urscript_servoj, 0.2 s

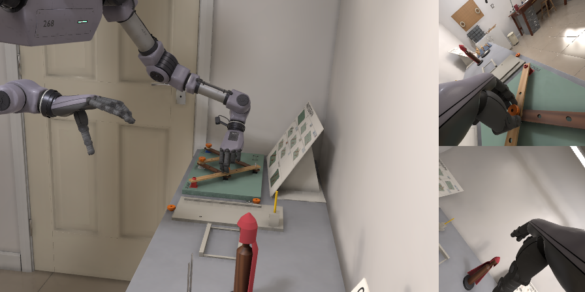R joints -35 30 140 -161 20 168, 351 -149 346, 70 8 -71, 60 48 64, 96, tips 15 -12 123, 26 105 124, 5 106 125, -16 106 122, -40 102 103. L joints 4 41 63 81 -79 -104, 342 496 62, 1 0 -100, -23 97 0, 19, tips 14 -29 124, 22 -62 125, 5 -63 124, -12 -43 55, -28 -40 50. Torso joints 579. Base. Camera 1070 -998 690, -43 85 -31, 88 47 6
servoj([-0.6194, 0.5168, 2.4508, -2.8172, 0.3566, 2.9361]) # right
rq_move(0) # right
set_thumb([0.015, -0.012, 0.123]) # right
set_index([0.026, 0.105, 0.124]) # right
set_middle([0.005, 0.106, 0.125]) # right
set_ring([-0.016, 0.106, 0.122]) # right
set_little([-0.040, 0.102, 0.103]) # right
servoj([0.0653, 0.7114, 1.1009, 1.4053, -1.3860, -1.8199]) # left
rq_move(205) # left
set_thumb([0.014, -0.029, 0.124]) # left
set_index([0.022, -0.062, 0.125]) # left
set_middle([0.005, -0.063, 0.124]) # left
set_ring([-0.012, -0.043, 0.055]) # left
set_little([-0.028, -0.040, 0.050]) # left
set_torso([0.579])
set_base([0.000, 0.000, 0.0000])

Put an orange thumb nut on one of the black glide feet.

servoj([-0.6188, 0.5236, 2.4524, -2.8218, 0.3575, 2.9476]) # right
servoj([0.2882, 0.6085, 0.8683, 1.1256, -1.6808, -2.2540]) # left
rq_move(244) # left
set_thumb([0.016, -0.041, 0.121]) # left
set_index([0.022, -0.056, 0.123]) # left
set_middle([0.005, -0.060, 0.123]) # left
set_little([-0.027, -0.040, 0.051]) # left
